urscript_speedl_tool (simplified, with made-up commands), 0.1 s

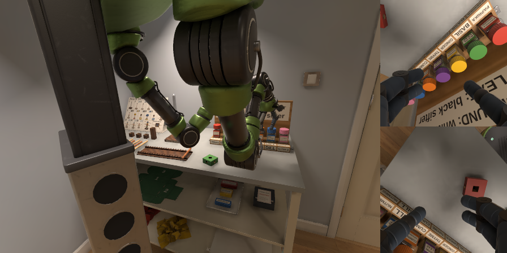R 351 296 799, 0 100 0, -91 0 -41, 47, tips 0 -33 146, 12 31 147, -12 32 147. L 221 230 968, 32 92 20, -30 -10 95, 54, tips 0 36 146, 12 -34 147, -12 -35 147. Base. Camera 478, -2 31 95, 100 6 0

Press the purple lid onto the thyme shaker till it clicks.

right: speedl(in_tool([0.000, 0.000, 0.000, 0.00, 0.00, 0.00]), a=5)
right: rq_move(160)
right: set_thumb([0.000, 0.000, 0.000])
right: set_index([0.000, 0.000, 0.000])
right: set_middle([0.000, 0.000, 0.000])
left: speedl(in_tool([0.021, -0.020, 0.021, -0.05, -0.06, 0.02]), a=5)
left: rq_move(146)
left: set_thumb([0.000, 0.000, 0.000])
left: set_index([0.000, 0.000, 0.000])
left: set_middle([0.000, 0.000, 0.000])
set_base([0.000, 0.000, 0.00])
